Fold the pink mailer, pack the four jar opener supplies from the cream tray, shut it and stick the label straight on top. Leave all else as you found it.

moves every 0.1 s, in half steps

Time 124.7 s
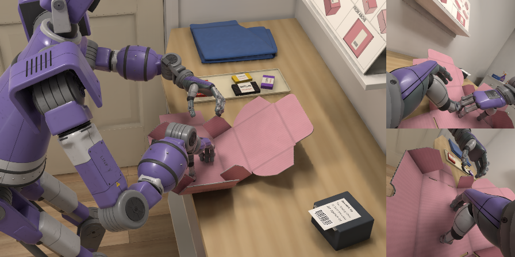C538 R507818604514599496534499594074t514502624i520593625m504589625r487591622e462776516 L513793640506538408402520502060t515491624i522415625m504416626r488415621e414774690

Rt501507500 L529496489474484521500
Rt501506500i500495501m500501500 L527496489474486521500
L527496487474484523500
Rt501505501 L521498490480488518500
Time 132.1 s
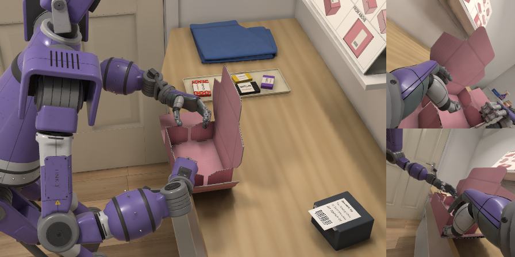C538 R493804576489583554530451581036t515521624i521572625m504572625r489574622e425779505 L502797632514518403401505487060t515491624i522415625m504416626r488416622e400777684

R502510502 L494530499502506468500
L496530498502506468500
L498524498502504480500
Rr499495499
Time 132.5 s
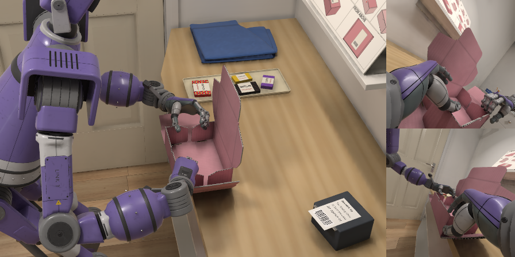C538 R493803576489583554530451582036t515521624i521572625m504572625r488574622e426779505 L501800632514517403404528491060t515491624i522415625m504416626r488414621e401784673

L502514502r496501500
Rr499495499
Lt497501500r496502500
hold
R502510500498500504500r499495500 Lt496501500
Lr495502500
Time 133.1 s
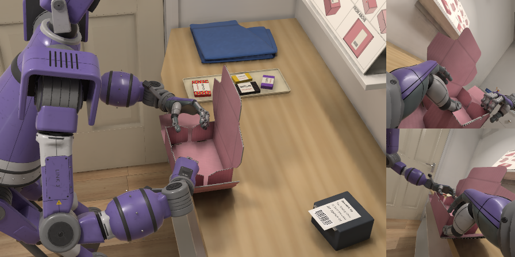C538 R493804576489583555530450581036t515521624i521572625m504572625r488574621e426779505 L501800632514518403405529491060t517490625i522415625m504416626r488414621e401784673

R500504498 Lt495501500r495503500
R493486495498502502500
R486472485500504496500t500495500i500505500m500505500r499500500
R478474466504506485500r500505500 Lt495500499
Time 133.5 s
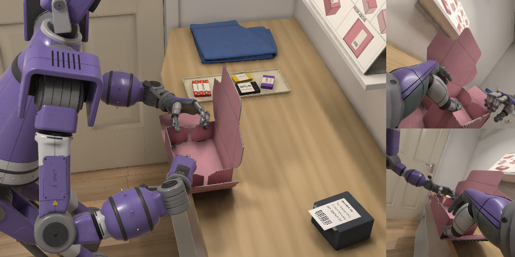C538 R491800574492583555530449581041t515519624i521575625m504575625r487572622e423778503 L501800632514518403405529491061t516491625i522415625m504416626r488415621e401784673

R470486449507508475500r501507500 Lr496502501
R467494439511508471500r501505500e410488508 Lt494500499
R470502433515508470500
R486514427519508474500 Lr496503500
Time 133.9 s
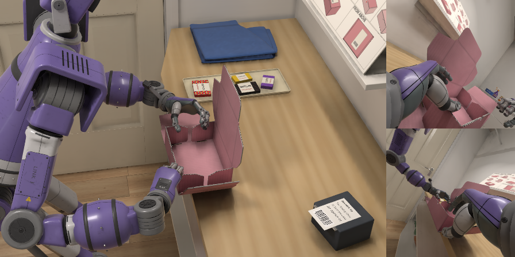C538 R485798560513577562523436574046t515516624i521577625m504577625r487578622e406775504 L501800632514518403405529491060t516490624i522415625m504416626r488415622e401784674

R503524423524506479500
R524532425528502485500
R541534435527500491500
R558524459521500494500 Lt494501500
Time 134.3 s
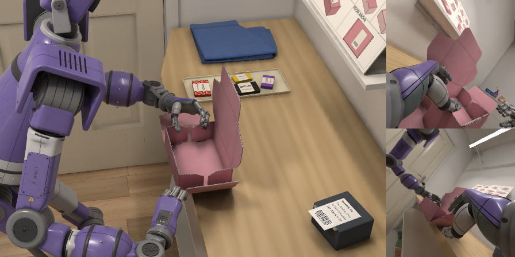C538 R491804546522562576517421559046t515516624i521577625m504577625r487578622e409778507 L501800632514518403405529491060t516490624i522415625m504416626r488416622e401783674

R569512488512498497500
R577504507
R572500514 Lt494500499
R544500511
